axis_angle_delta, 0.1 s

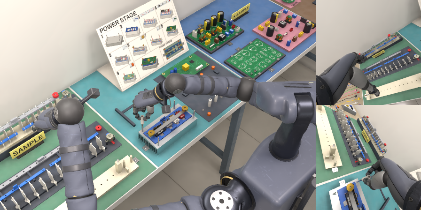R 571 78 132, 5 3 -100, 73 68 6, 0, tips 16 36 124, 16 59 126, 7 45 64, -10 42 57, -22 41 52. L 540 420 353, 0 0 -100, -99 -17 0, 96, tips 15 12 123, 21 -106 124, 4 -106 125, -13 -107 122, -28 -104 102. Base. Camera -208 688 1333, 49 -44 -75, -65 -76 1

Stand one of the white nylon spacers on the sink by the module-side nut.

right position: 0.0 0.0 -0.3; rotation: -0.49 0.86 -0.14 0.1; gripper: 0.0; thumb: 0.1 0.5 -0.1; index: 0.1 -0.6 -0.2; middle: 0.0 0.0 0.0; ring: 0.0 0.1 -0.1; little: 0.0 0.0 0.0
left position: 0.0 0.0 0.0
base: 0.0 0.0 0.0
